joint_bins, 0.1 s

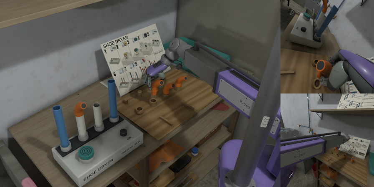R joints -40 88 187 36 -78 -77, 505 530 146, 0 0 -100, -38 92 0, 28, tips 15 23 122, 24 66 123, 6 66 123, -8 28 66, -17 31 57. Torso joints 706. Base. Camera -578 339 918, 78 19 -60, 23 -97 0

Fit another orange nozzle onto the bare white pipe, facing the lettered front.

124 132 117 127 127 134 37 128 128 128 128 128 128 128 128 128 128 128 128 128 128 128 128 128 128 128
